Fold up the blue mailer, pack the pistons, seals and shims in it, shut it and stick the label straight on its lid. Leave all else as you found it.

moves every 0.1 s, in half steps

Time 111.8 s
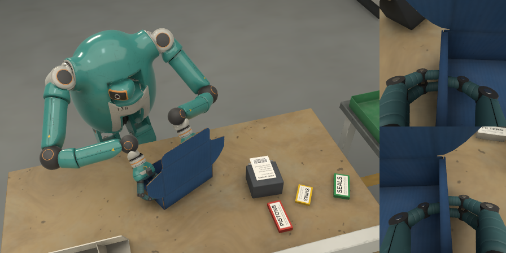C544 R449828493540576448422497437004t500491629i512512630m488512630e353789515 L497826531543575450422503437005t500511628i512489629m488489629e504808622

L502532501
Lt500496498i500503499m500503499
Lt500499500i500501500m500501500
Lt500501500i500499500m500499500
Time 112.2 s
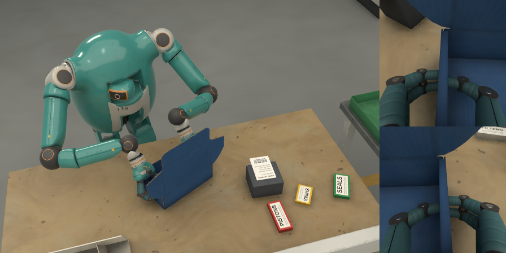C544 R449828493540576448422497437004t500491629i512512630m488512630e353789516 L497827531543576451422503437005t500511628i512489629m488489629e504808622

Lt500502500i500498500m500498500
Lt500503500i500497500m500497500
L504526498t500504500i500496500m500496500
Lt500511501i500490501m500490501
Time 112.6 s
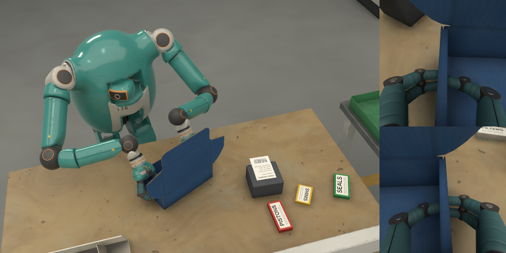C544 R449828493540576448422497437004t500491629i512512630m488512630e353790515 L497827531542577452422503437012t500514628i512486629m488486629e504808621

Lt500510501
Lt500508501i500493501m500493501
hold
Lm500498500
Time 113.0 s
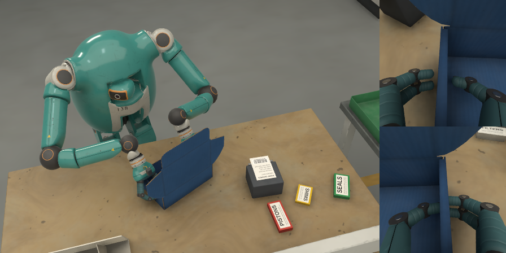C544 R449828493540576448422497437004t500491629i512512630m488512630e353789515 L497827531542577452422503437031t500524629i512477630m488477630e504808621

hold
L504526498496500492500t500502500i500498500m500498500
L508526503501500484500
L511524505509500477500t500501500
L513524506511500474500
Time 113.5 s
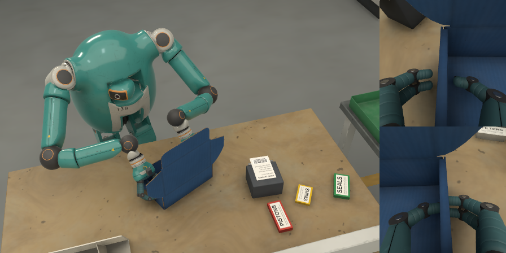C544 R449828493540576448422497437004t500491629i512512630m488512630e353789515 L497827532545577454422509438034t500526629i512475630m488475630e504806620

L513524506511500474500
L509524504507500480500
L506524502498500489500t500495500i500504500m500504500e504504508
L501520496487498501500m500505500e505510518
